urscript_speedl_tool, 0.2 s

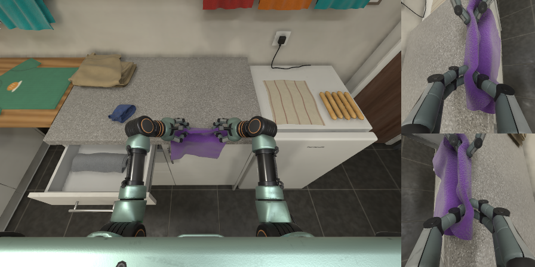R 70 632 440, -54 70 46, 0 -55 83, 4, tips 0 -11 146, 12 9 148, -12 11 147. L -65 632 441, 55 70 46, -1 55 -83, 5, tips 0 13 146, 12 -7 147, -12 -11 147. Base. Head 0 56. Camera 829, 0 83 56, 100 0 0

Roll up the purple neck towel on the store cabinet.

speedl(in_tool([-0.020, 0.048, 0.026, 0.11, -0.06, 0.06]), a=5) # right
rq_move(255) # right
set_thumb([0.000, 0.000, 0.000]) # right
set_index([0.000, 0.000, 0.000]) # right
set_middle([0.000, 0.000, 0.000]) # right
speedl(in_tool([-0.017, -0.048, 0.029, -0.10, -0.06, -0.06]), a=5) # left
rq_move(255) # left
set_thumb([0.000, 0.000, 0.000]) # left
set_index([0.000, 0.000, 0.000]) # left
set_middle([0.000, 0.000, 0.000]) # left
set_base([0.000, 0.000, 0.00])
set_head([0.00, 0.00])
